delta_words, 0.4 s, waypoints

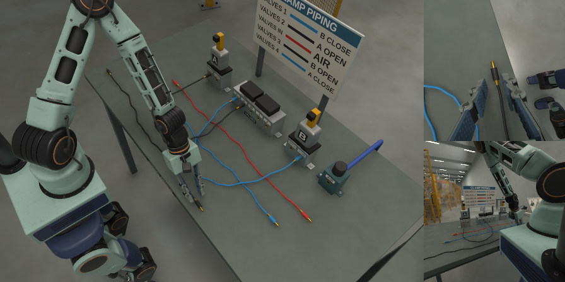R -53 960 488, 22 92 -33, -83 0 -56, 30. Base. Camera 1008, 0 81 59, 100 0 0

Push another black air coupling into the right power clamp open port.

R right 5 down 25 near 11 cw 1 B500500500
